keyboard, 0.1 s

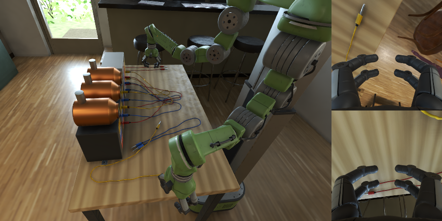R -69 593 1164, 0 100 5, -100 0 1, 33, tips 18 -25 130, 18 24 130, -18 25 130, -18 -25 130. L 70 573 231, 0 100 0, 60 0 -80, 34, tips 18 25 131, 18 -25 131, -18 -25 130, -18 25 131. Base. Camera 672, 4 66 75, 100 -6 0

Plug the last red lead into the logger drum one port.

R> d6 f3 w10 e8 L> x1
